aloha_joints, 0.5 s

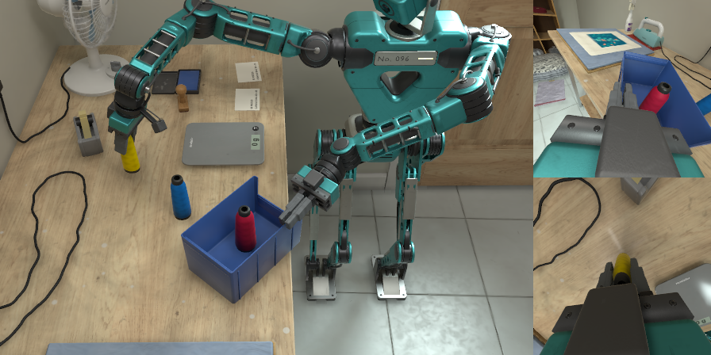R joints 27 107 -33 77 -90 88 -91, 275 -701 122, -9 -26 -96, -94 34 0, 30. L joints 101 -22 -116 66 -163 39 -72, 531 -309 131, 72 -65 -24, -66 -75 0, 7. Torso joints 157. Camera 1315 -357 1075, -69 0 -72, 1 100 0
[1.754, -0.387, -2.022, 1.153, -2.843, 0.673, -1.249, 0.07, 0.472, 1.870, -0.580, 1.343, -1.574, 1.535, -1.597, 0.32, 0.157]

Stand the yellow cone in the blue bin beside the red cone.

[1.754, -0.387, -2.021, 1.153, -2.844, 0.674, -1.249, 0.00, 0.460, 1.876, -0.536, 1.332, -1.575, 1.569, -1.608, 0.22, 0.157]
